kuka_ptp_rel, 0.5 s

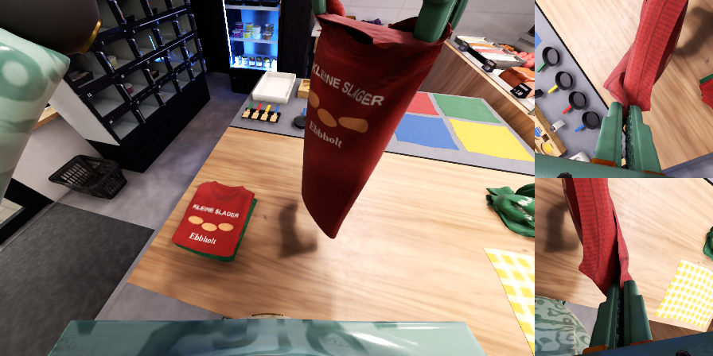R joints 158 24 -101 100 -107 146 -12, 345 -143 1318, 15 -32 -93, 37 -86 36, 3. L joints 121 -5 -61 52 144 -131 -43, 500 -79 1312, 13 -33 -93, -39 85 -36, 6. Torso joints 323. Base. Head 0 52. Camera 147 0 1352, 62 0 -78, 0 -100 0

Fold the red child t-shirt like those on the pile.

R: PTP_REL {A1 -0.32, A2 -7.36, A3 -1.36, A4 -7.91, A5 -4.23, A6 -3.57, A7 -12.95}
R: GRIP(0.0)
L: PTP_REL {A1 -1.08, A2 11.98, A3 -0.54, A4 12.54, A5 -3.89, A6 4.56, A7 9.01}
L: GRIP(6.9)
